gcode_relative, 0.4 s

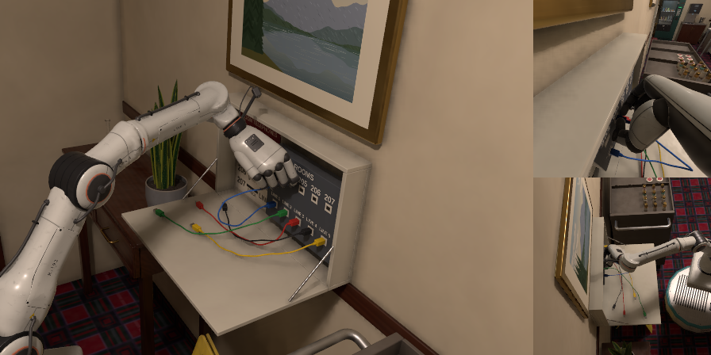R 722 340 191, 50 20 -84, 35 -94 -1, 1, tips 26 49 155, 26 79 158, 9 64 89, -14 61 79, -31 60 72. Base. Camera 298 -845 821, 27 86 -44, 96 -26 7

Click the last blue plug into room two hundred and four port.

G91 G1 X0.4 Y-0.2 Z-0.6 A0.0 B0.0 C0.0 S8.8
M100 (thumb) 0.0 -4.4 -0.1
M100 (index) -1.0 7.4 -0.2
M100 (middle) 0.1 -0.3 2.3
M100 (ring) 0.6 -0.9 1.8
M100 (little) -0.6 -0.9 1.9
M100 (base) 0.3 0.1 0.0
